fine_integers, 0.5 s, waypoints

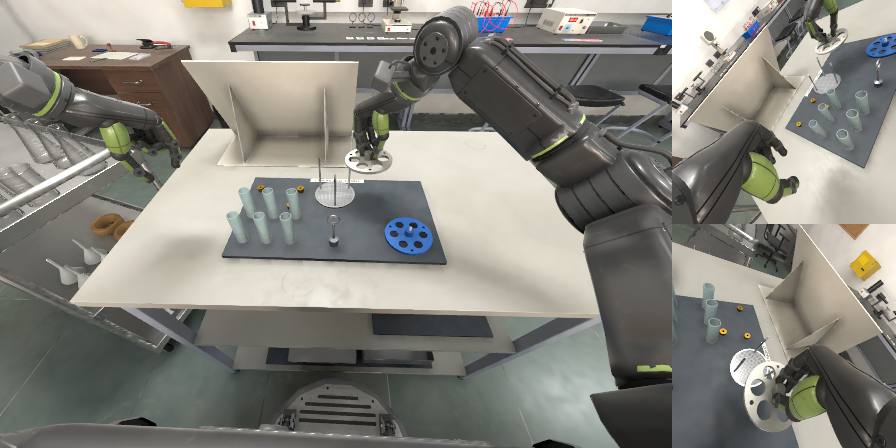R 558 -49 999, -4 -3 -100, 72 69 -5, 9, tips 15 33 124, 21 59 126, 3 54 125, -13 51 121, -28 53 109. L 439 328 1027, 0 0 -100, -87 50 0, 20, tips 15 -22 125, 15 -71 125, 6 -44 75, -10 -40 66, -22 -39 60. Base. Head 2 48. Camera 100 4 1271, 67 3 -74, 4 -100 0
55766,-4880,99913,-12240,-28606,633,905,1494,3289,12420,2100,5945,12623,346,5445,12538,-1258,5117,12111,-2794,5265,10927,43941,32766,102747,15705,-27154,-12,2018,1510,-2220,12472,1492,-7105,12540,625,-4370,7455,-995,-4009,6583,-2151,-3907,5992,0,0,0,409,8383

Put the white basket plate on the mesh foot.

57340,2505,98642,-11877,-28772,601,0,1539,4544,12019,2061,4993,12273,382,5217,12418,-1258,5112,12112,-2787,5262,10928,43977,32842,102665,15697,-27149,-10,2012,1524,-2229,12474,1469,-7087,12538,689,-4378,7426,-997,-4013,6560,-2125,-3908,6009,-4,13,-2,404,8381
